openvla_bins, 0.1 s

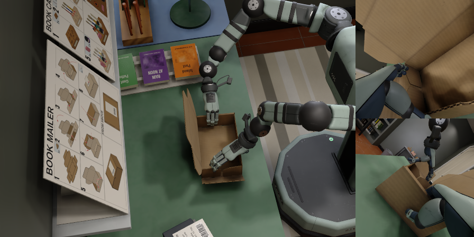R 143 11 1934, 6 82 57, 3 57 -82, 4, tips 14 32 101, 16 49 104, 3 49 104, -10 51 101. L 186 150 1799, 2 57 82, 91 -34 22, 81, tips 12 31 89, 18 -110 90, 3 -108 92, -10 -111 87. Base. Camera 1653, -7 -55 -83

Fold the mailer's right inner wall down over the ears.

128 128 128 128 128 128 0 128 128 128 128 128 128 128 128 128 128 128 128 128 128 128 128 128 128 255 128 128 128 128 128 128 128 127 128 128 128 128 128 128 128
